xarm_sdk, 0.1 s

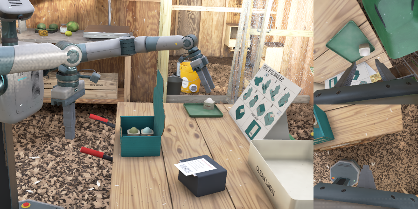R 500 -337 1012, 0 0 -100, 0 -100 0, 0. L 823 533 960, 50 -5 -86, 10 100 0, 71. Base. Camera 1038 -1306 1510, -24 91 -33, 96 27 5
right.set_servo_cartesian([500.0, -336.5, 1012.0, 179.9, 0.0, 0.2])
right.set_gripper_position(0)
left.set_servo_cartesian([822.9, 533.2, 960.5, -179.8, 30.2, 174.6])
left.set_gripper_position(475)
base.move(0.0, 0.0, 0.0)

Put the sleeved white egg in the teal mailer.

right.set_servo_cartesian([499.9, -336.8, 1012.0, 180.0, 0.0, 0.2])
left.set_servo_cartesian([823.6, 535.6, 935.3, -179.8, 30.2, 174.6])
base.move(0.0, 0.1, 0.0)
